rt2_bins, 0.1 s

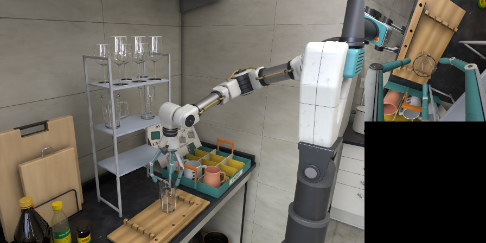R 539 81 169, 7 0 -100, 100 -3 7, 90, tips 0 -52 199, 44 26 199, -44 25 199. Base. Camera -143 823 746, 60 -74 -31, -77 -63 1

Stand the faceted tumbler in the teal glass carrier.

0 128 128 127 128 130 128 124 128 128 128 128 128 128 128 128 128 128 128 128
